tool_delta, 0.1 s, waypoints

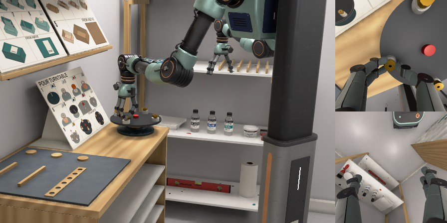R 287 367 2325, 0 100 0, -82 0 -57, 126, tips 0 -75 146, 12 74 147, -12 74 147. L -160 503 1867, -3 100 2, 69 0 72, 15, tips 0 16 145, 12 -15 146, -12 -16 146. Base. Camera 595, 1 25 97, 100 -3 0

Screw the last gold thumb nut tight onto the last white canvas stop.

R500499500500500500500t500500500i500500500m500500500 L458537498500499500485t500477489i500521491m500516493 B500500500
